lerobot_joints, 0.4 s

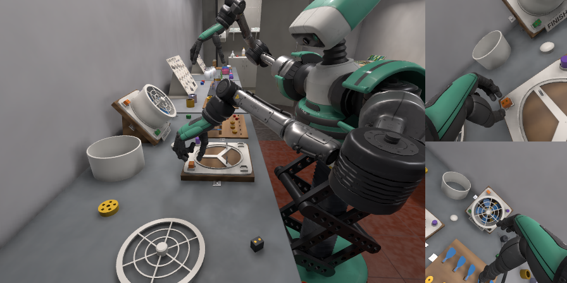R joints 136 69 -79 117 -87 98 -132, 442 -251 1156, 0 0 -100, 100 0 0, 96, tips 15 -12 123, 21 106 124, 4 106 125, -13 107 122, -28 104 102. L joints 94 51 -78 120 56 -77 59, 527 102 923, 4 -1 -100, -98 19 -4, 23, tips 15 -28 125, 24 -66 126, 7 -66 125, -10 -40 66, -21 -39 60. Torso joints 179. Camera 523 656 1237, -9 -90 -43, -99 11 -1
{"right_j1.pos": 136.2, "right_j2.pos": 69.4, "right_j3.pos": -78.9, "right_j4.pos": 116.8, "right_j5.pos": -87.0, "right_j6.pos": 98.1, "right_j7.pos": -132.5, "right_grip.pos": 100, "right_thumb_x.pos": 14.9, "right_thumb_y.pos": -12.0, "right_thumb_z.pos": 123.1, "right_index_x.pos": 21.1, "right_index_y.pos": 105.6, "right_index_z.pos": 124.2, "right_middle_x.pos": 3.9, "right_middle_y.pos": 106.3, "right_middle_z.pos": 125.3, "right_ring_x.pos": -12.6, "right_ring_y.pos": 106.7, "right_ring_z.pos": 121.6, "right_little_x.pos": -28.1, "right_little_y.pos": 104.3, "right_little_z.pos": 102.2, "left_j1.pos": 94.2, "left_j2.pos": 51.2, "left_j3.pos": -77.6, "left_j4.pos": 120.2, "left_j5.pos": 56.0, "left_j6.pos": -76.6, "left_j7.pos": 59.1, "left_grip.pos": 24, "left_thumb_x.pos": 15.2, "left_thumb_y.pos": -27.7, "left_thumb_z.pos": 124.7, "left_index_x.pos": 24.1, "left_index_y.pos": -65.8, "left_index_z.pos": 125.7, "left_middle_x.pos": 6.6, "left_middle_y.pos": -66.2, "left_middle_z.pos": 124.8, "left_ring_x.pos": -9.8, "left_ring_y.pos": -40.3, "left_ring_z.pos": 65.9, "left_little_x.pos": -20.9, "left_little_y.pos": -38.7, "left_little_z.pos": 59.8, "t1.pos": 179.4}

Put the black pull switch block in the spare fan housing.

{"right_j1.pos": 136.1, "right_j2.pos": 69.5, "right_j3.pos": -78.9, "right_j4.pos": 116.8, "right_j5.pos": -87.0, "right_j6.pos": 98.0, "right_j7.pos": -132.6, "right_grip.pos": 100, "right_thumb_x.pos": 14.9, "right_thumb_y.pos": -12.0, "right_thumb_z.pos": 123.1, "right_index_x.pos": 21.1, "right_index_y.pos": 105.6, "right_index_z.pos": 124.3, "right_middle_x.pos": 3.9, "right_middle_y.pos": 106.3, "right_middle_z.pos": 125.3, "right_ring_x.pos": -12.6, "right_ring_y.pos": 106.7, "right_ring_z.pos": 121.6, "right_little_x.pos": -28.2, "right_little_y.pos": 104.3, "right_little_z.pos": 102.2, "left_j1.pos": 91.2, "left_j2.pos": 73.1, "left_j3.pos": -72.1, "left_j4.pos": 126.1, "left_j5.pos": 75.6, "left_j6.pos": -63.3, "left_j7.pos": 26.9, "left_grip.pos": 25, "left_thumb_x.pos": 15.2, "left_thumb_y.pos": -26.7, "left_thumb_z.pos": 124.7, "left_index_x.pos": 24.1, "left_index_y.pos": -66.8, "left_index_z.pos": 125.8, "left_middle_x.pos": 6.0, "left_middle_y.pos": -66.0, "left_middle_z.pos": 124.8, "left_ring_x.pos": -9.9, "left_ring_y.pos": -40.6, "left_ring_z.pos": 66.0, "left_little_x.pos": -20.6, "left_little_y.pos": -38.6, "left_little_z.pos": 59.9, "t1.pos": 179.3}
